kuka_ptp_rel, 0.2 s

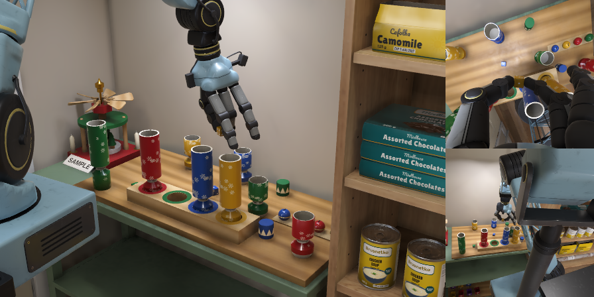R joints -27 32 -34 112 22 33 98, 699 -31 232, 15 -10 -98, -46 -89 2, 15, tips 0 -22 175, 30 97 175, 0 17 177, -30 97 175. Torso joints 548. Camera -440 -733 717, 79 49 -38, 52 -85 -1

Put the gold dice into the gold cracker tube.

PTP_REL {A1 3.75, A2 -4.65, A3 1.38, A4 5.71, A5 -1.38, A6 -2.81, A7 -8.68}
GRIP(0.3)
SET_index({index_x 0.0, index_y -0.8, index_z 0.9})
SET_ring({ring_x 0.0, ring_y -2.3, ring_z 1.0})
